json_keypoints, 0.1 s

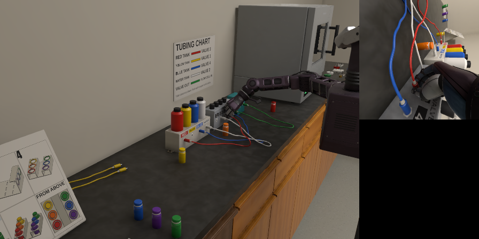R 632 -251 53, 60 -9 -79, -1 99 -12, 6, tips 14 30 104, 22 49 105, 7 49 105, -8 36 47, -18 35 43. Base. Camera -97 1279 653, 52 -78 -35, -83 -56 1
{"arm": {"points": [560.1, -240.5, 148.6, 632.5, -264.2, 55.0, 632.3, -238.5, 51.9], "thumb": [14.1, 30.4, 103.8], "index": [21.6, 48.8, 104.9], "middle": [6.6, 49.0, 104.8], "ring": [-8.4, 35.8, 47.0], "little": [-18.3, 35.0, 42.6]}, "base": [0.0, 0.0, 0.000]}

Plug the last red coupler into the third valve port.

{"arm": {"points": [566.4, -242.4, 145.8, 639.0, -263.7, 52.1, 638.9, -243.8, 49.7], "thumb": [17.2, 63.5, 84.8], "index": [16.5, 31.4, 96.2], "middle": [3.5, 30.0, 94.3], "ring": [-8.6, 35.5, 47.2], "little": [-18.0, 35.0, 42.5]}, "base": [0.2, 0.2, 0.000]}
